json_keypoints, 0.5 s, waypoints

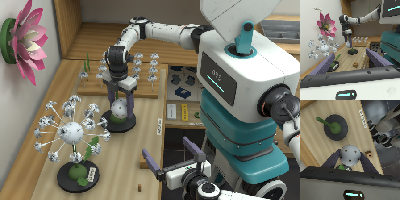R 374 -284 952, -4 -3 -100, -50 87 -1, 77. L 361 79 1064, -1 -98 -17, -100 1 0, 128. Base. Camera 781 881 1924, -33 -73 -60, -91 41 1
{"right": {"points": [378.2, -280.5, 1072.2, 398.0, -326.3, 952.9, 349.8, -242.5, 951.8]}, "left": {"points": [362.1, 197.6, 1084.8, 286.6, 80.3, 1064.2, 434.5, 78.4, 1064.0]}, "base": [0.0, 0.0, 0.000]}

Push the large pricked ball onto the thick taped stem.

{"right": {"points": [351.4, -404.2, 1139.0, 372.7, -443.8, 1019.0, 327.7, -365.8, 1019.0]}, "left": {"points": [362.1, 197.5, 1084.5, 286.5, 80.3, 1064.0, 434.4, 78.2, 1063.9]}, "base": [-0.1, 0.0, 0.000]}
